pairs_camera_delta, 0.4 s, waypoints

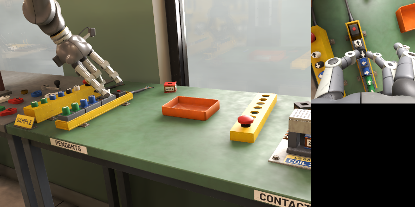R -193 -67 1084, 47 72 50, 60 15 -79, 15, tips 0 -21 175, 30 94 176, 0 17 177, -30 103 173. Base. Camera 371, -10 -94 -32

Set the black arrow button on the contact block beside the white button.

position x=-3 y=+8 z=+7 rotation rx=+0.1 ry=+0.0 rz=+0.1 grip=-15 thumb thumb_x=+0 thumb_y=+12 thumb_z=-4 index index_x=+0 index_y=+0 index_z=+0 middle middle_x=+0 middle_y=-20 middle_z=-8 ring ring_x=+0 ring_y=+5 ring_z=-3 | base forward=+0 left=+0 turn_left=+0.0
